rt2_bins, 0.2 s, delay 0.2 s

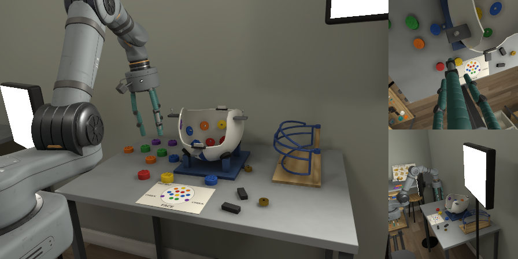R 598 1 169, 4 -10 -99, 45 -88 11, 61. Base. Camera -196 -488 437, 88 38 -29, 38 -92 -7

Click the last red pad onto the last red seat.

0 121 137 100 124 136 131 134 128 128 128
